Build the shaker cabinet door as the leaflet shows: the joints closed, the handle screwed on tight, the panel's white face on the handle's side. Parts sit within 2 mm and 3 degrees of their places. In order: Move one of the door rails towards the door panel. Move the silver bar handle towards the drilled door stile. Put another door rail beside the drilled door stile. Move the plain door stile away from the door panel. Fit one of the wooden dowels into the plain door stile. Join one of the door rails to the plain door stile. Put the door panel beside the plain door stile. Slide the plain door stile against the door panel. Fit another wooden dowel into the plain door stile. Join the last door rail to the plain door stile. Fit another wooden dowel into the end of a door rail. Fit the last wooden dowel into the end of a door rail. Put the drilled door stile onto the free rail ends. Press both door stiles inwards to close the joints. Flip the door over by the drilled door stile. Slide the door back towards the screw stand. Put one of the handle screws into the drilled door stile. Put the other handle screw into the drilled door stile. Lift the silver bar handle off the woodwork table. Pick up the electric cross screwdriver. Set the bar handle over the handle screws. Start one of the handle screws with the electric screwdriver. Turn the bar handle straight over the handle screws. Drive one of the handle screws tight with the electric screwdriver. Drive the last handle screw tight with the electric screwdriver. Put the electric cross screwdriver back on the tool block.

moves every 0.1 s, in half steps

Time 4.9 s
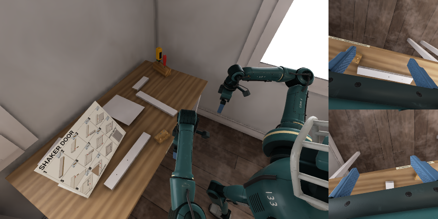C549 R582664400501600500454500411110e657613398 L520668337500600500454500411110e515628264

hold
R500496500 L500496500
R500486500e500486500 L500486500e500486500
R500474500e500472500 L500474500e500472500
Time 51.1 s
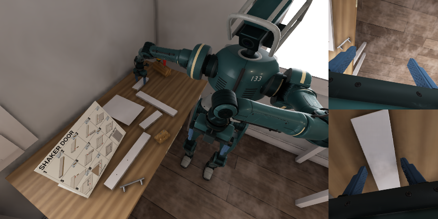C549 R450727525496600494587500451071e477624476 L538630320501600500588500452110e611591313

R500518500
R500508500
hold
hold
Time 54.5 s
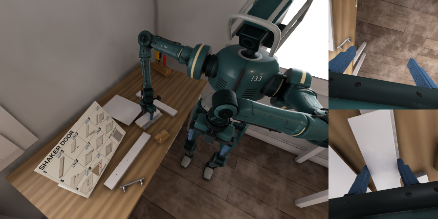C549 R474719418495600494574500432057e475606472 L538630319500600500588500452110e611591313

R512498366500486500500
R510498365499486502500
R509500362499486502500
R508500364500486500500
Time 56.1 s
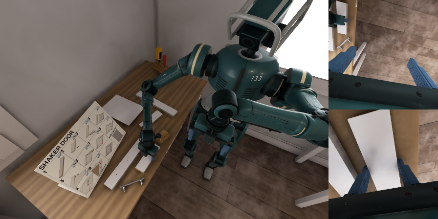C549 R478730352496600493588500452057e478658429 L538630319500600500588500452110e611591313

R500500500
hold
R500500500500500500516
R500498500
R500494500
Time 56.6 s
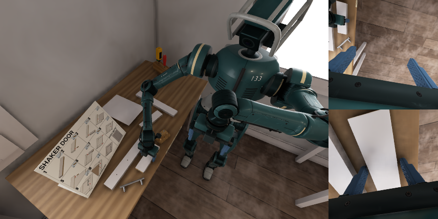C549 R478729352496600493588500452072e478658428 L538630319500600500588500452110e611591313

hold
hold
hold
R499494502500500500513
R499466508
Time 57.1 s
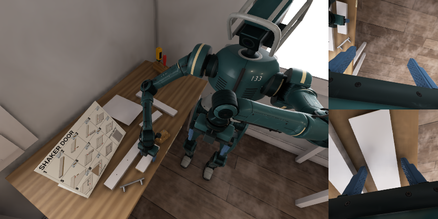C549 R478728352496600493588500452073e478658429 L538631319500600500588500452110e611591313

R499438521497496501500
R497446559492484504500
R495476599488472504500
R494492619485466505500
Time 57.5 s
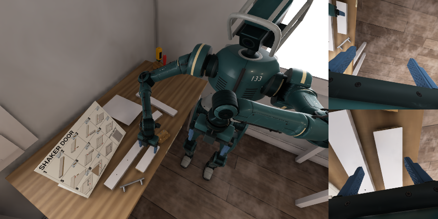C549 R478719363495599488592500462086e473649444 L538631319500600500588500452110e611591313

R495494622485466505500
R497496623485466505500
R495496622485466505500
R496494625485466505500
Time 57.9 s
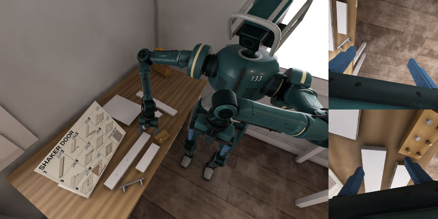C549 R477718390495597475599501486086e472625467 L538630319500600500588500452110e611591313

R499492623485464505500
R504490621488462504500
R507488624493456502500
R513486625501450503500
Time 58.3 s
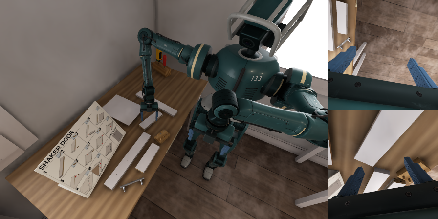C549 R477716416501594466599504513086e475599471 L538630319500600500588500452110e611591313

R516484623507444503500
R521484621510440502500
R521482625512438502500e500450453
R523480628512438502500
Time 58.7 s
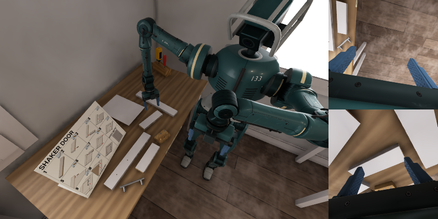C549 R481712442511596475584504553086e476584463 L538631319501600500588500452110e611591313

R521480627512438502500
R518486601510452502500
R511490568508468501500
R506496536504484501500
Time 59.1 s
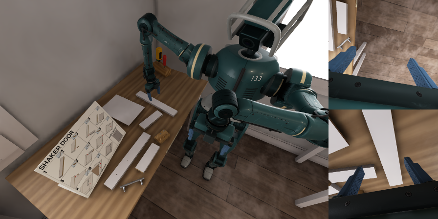C549 R485709463517598486560501580086e478580462 L538630320500600500588500452110e611591313

R501498513502494501500
hold
hold
hold
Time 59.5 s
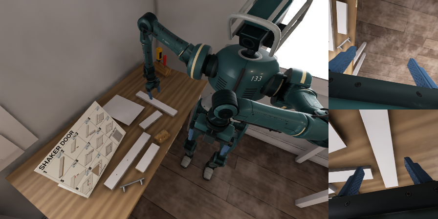C549 R485708465517598487558501581086e478580462 L538630319500600500588500452110e611591313

hold
R501502498
hold
hold
hold
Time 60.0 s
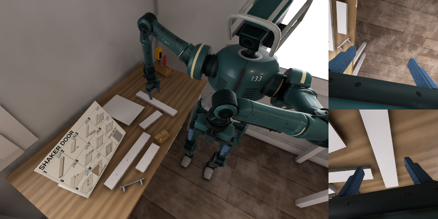C549 R485709465517598487558501581086e478580462 L538630319500600500588500452110e611591313

R500532500
R502566501500502500486
R502580501
R501572503
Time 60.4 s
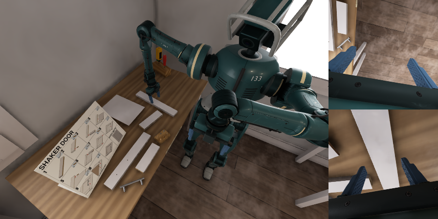C549 R486721465517598487559500581072e475591466 L538630320501600500588500452110e611591313

R499554502500500500500
R500540500
R500526500
R500516500
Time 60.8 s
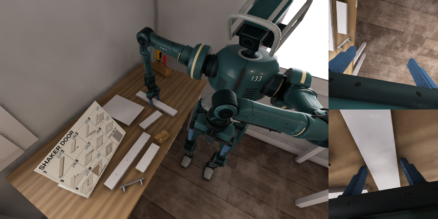C549 R486729465517598487559500581072e474600469 L538630319500600500588500452110e611591313

hold
R500502500
hold
hold
R500500500500500500460
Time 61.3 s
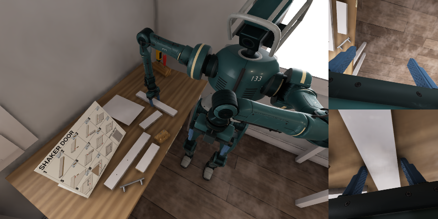C549 R486730465517598487559500581071e474601469 L538630319500600500588500452110e611591313

R500500500500500500460
R500500500500500500460
R500500500500500500460
R500500500500500500490
R500500500500500500490
R500500500500500500490
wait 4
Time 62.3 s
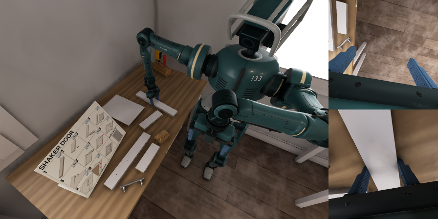C549 R486730465517598487559500581057e474601469 L538630319500600500588500452110e611591313

R500464496 L476540519526488522460
R499434487500504500500 L454578538554476544460
R492438452500524500500 L449594541568468553460
R487462416500544500500 L450584537567464555500
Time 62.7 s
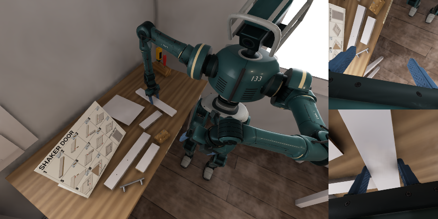C549 R484719458515598485568501573057e475591466 L529646326469589533588540475106e618607306

R482480395501554498500 L457562529565458550500
R479488385498556499500 L468542518565452543460
R481490380498558499500 L479532505568448540460
R480490382498558499500 L489528494565446537460
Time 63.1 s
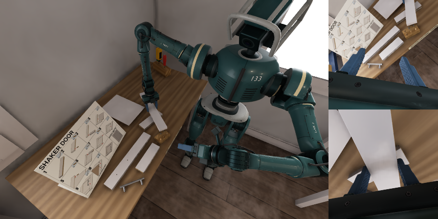C549 R480717434508598481592500539057e473590461 L523655330431554549571564529070e633633304

R479490383498558499500 L502530477563442532460e586592526
R478490381498558499500e497548526 L516534463562438528460
R483490385498558499500e498572540 L528534453559436524466
R489490387497556501500 L539538448556434521500
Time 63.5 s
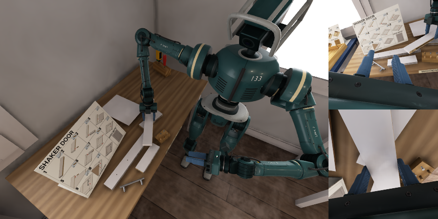C549 R476716410500598480600499496057e472599465 L527662322406520526533549580034e651650311

R500492397497546501500 L551542444550438514500
R510494405497536501500 L564548443545442510500e568466500
R523494408497526501500 L581554438543438510500
R539494401499518502500 L597566434547430507500
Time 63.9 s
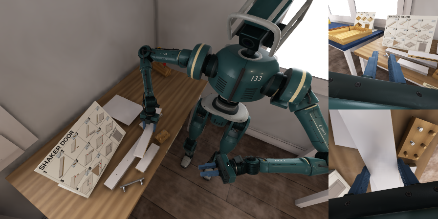C549 R479714389494598480596499471057e473626469 L541673309401510486489519597022e666647313

R553494398500512500500 L612572441544430503500
R564494398500510500500 L620574453537434499500
R561494412498508499500 L627572462532438495500e558502534
R543496437497506501500 L629568469528440493500e550498532
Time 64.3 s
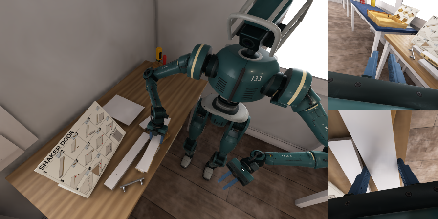C549 R491713369493598480593499465057e479656456 L567688300418521447445495583022e680648320

R525498462 L634564478527440491500
R512498485500502500500 L638558492523442489500
L640550501518444487500
L643542511514446484500
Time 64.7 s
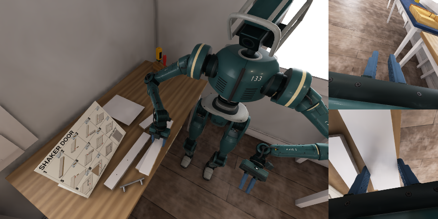C549 R493713366492598480593500463057e481660450 L597700299448537423415490552022e690646327

L641536516513450481500
L644534522513450481500
L625528521510456485500
L591520515508468490500
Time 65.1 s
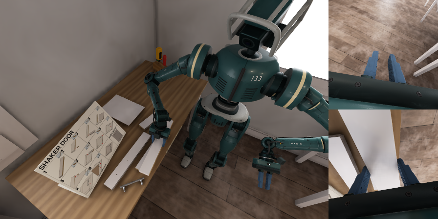C549 R493713366492598480593500463057e481660450 L625706303481549415402498521022e698642333

L553512507505480493500
L523504502
hold
L498500499
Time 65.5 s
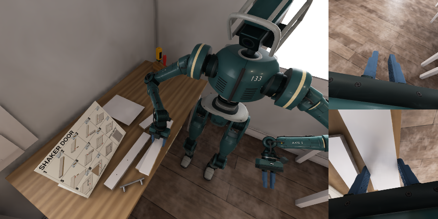C549 R493713366492598480593500463057e481660450 L630707304487550414401500515022e699641334

hold
B500501497
B499505487
B497510472
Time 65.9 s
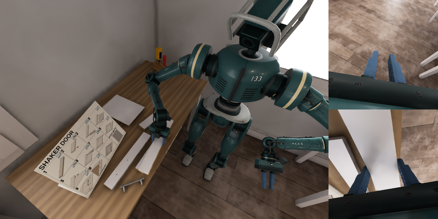C549 R493713368492598480592500461057e482660452 L628707303485550415402500518022e699642332

B495516457
B493521445
B492525436
B492527429
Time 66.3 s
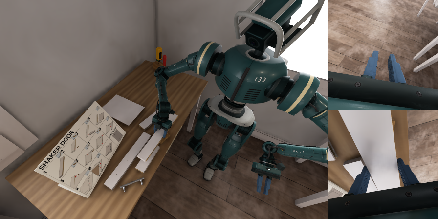C549 R496713385489598482584500446057e497660467 L617707297471550418406500534022e693642316

B492528425
B492528426
B491527428
B492525433
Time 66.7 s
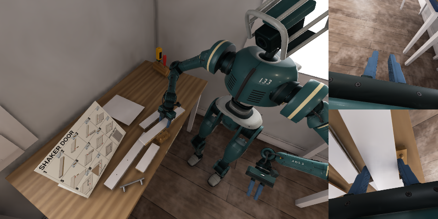C549 R503713404485598485571500429057e522660485 L603707293454550427415500553022e681642295

B493522443
B495518454
B496512468
B498506482
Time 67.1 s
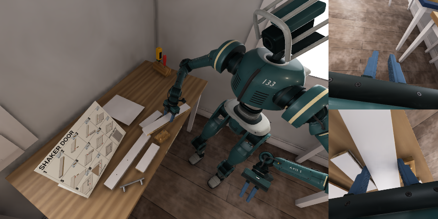C549 R509713414483598487561500421057e540660493 L594707292445550433423500563022e670642283

B499501493
B500499492
B500498483
B500498472
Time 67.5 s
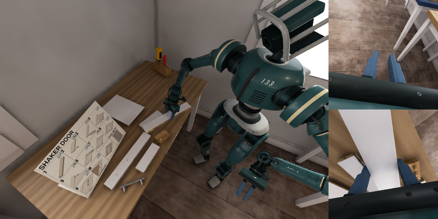C549 R509713419483598487558500419057e543660496 L590707293443550435425500566022e667642281

B500497462
B500496454
B500495446
B500494439
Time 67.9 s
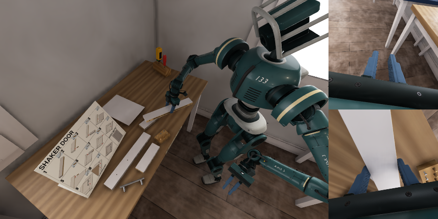C549 R511713437481598490546500411057e555660507 L573707301434550444435500576022e649642279

B500493433
B500493428
B500493423
B500493420
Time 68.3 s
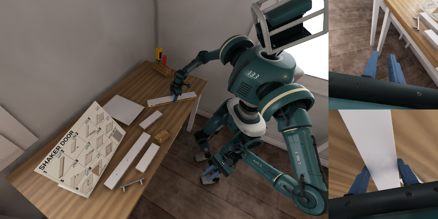C549 R519713464480598494526500403057e576660522 L551707318423550459453500588022e621642279

B500492418
B500492417
B499492416
B499492417
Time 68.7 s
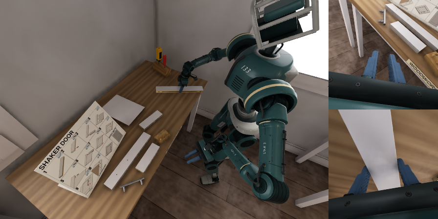C549 R535713491479598499502500400057e605660534 L530707342416550479476500597022e588642287

B500492420
B500493423
B500494429
B500494434
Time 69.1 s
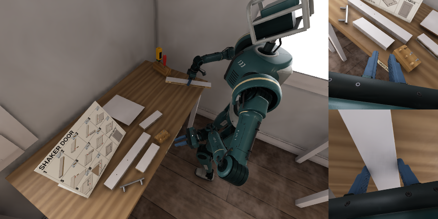C549 R555713512479598504480500402057e633660538 L517707367413550498498500600022e561642301

B500494441
B500495448
B500496455
B500497464
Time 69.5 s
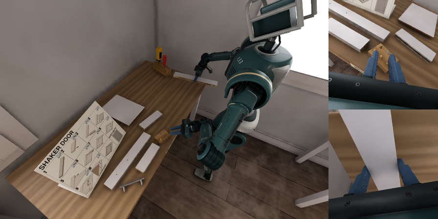C549 R570713523480598507465500406057e653660537 L511707385414550511513500599022e544642315

B500497473
B500498483
B500499492
hold
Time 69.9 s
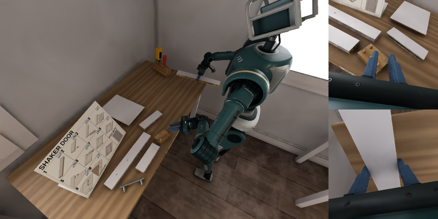C549 R575713526480598508461500408057e660660536 L510707391415550515517500599022e539642320

hold
R472504455500502500500
R445512413500506500500
R432514391500508500500
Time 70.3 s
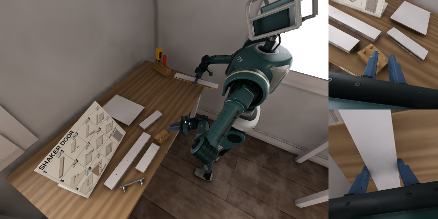C549 R568715514481598509459500409057e652667532 L510707391415550515517500599022e539642320

R430514391500508500500 L498504499500500500495
R432514391500506500500 L498522499
R432514391500506500500 L499544497
R432514391500506500500 L497558497
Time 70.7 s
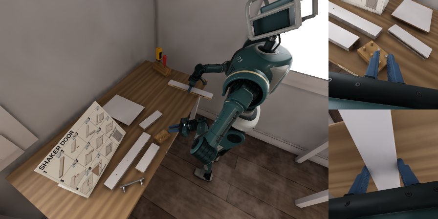C549 R553718491482598510454500411057e633679518 L510713390415550515517500599017e539644321

R436516397500506500500 L497556497500498500500
R454530428 L494542498
R477544464499502502500 L491528501
R494548487 L489520502
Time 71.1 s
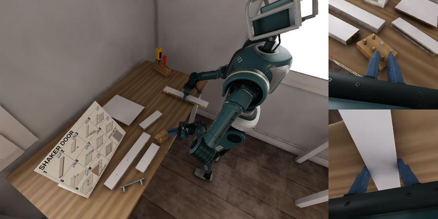C549 R545726478482598511451500413057e621683506 L508721390414550514516500599017e539649324

R501538498 L490514503
R500522500 L491510501
R502512501 L494508500
hold
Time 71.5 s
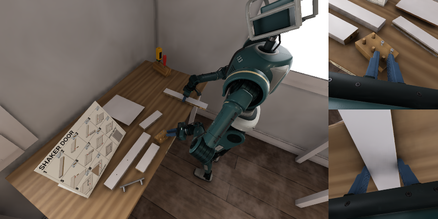C549 R544730478482598510451500413057e622683505 L506724390414550514516500599017e539650325

hold
hold
R502504501500500500518 L500500500500500500483
R502500501
hold
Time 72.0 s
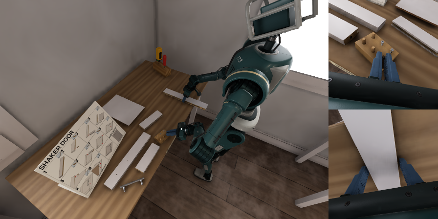C549 R545730478482598510451500413070e622683505 L506724390414550514516500599007e539650325

hold
hold
R500500500
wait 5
R503500499
hold
hold
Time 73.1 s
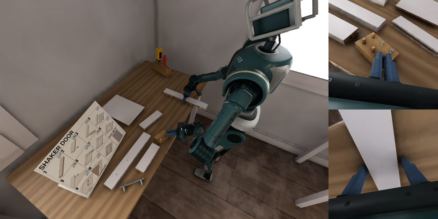C549 R545730478482598510451500413075e622683505 L506724390414550514516500599006e539650325

hold
R500474500 L499492502
R497448501500498500460e486490514 L499482502
R488438508499484502460 L500466500
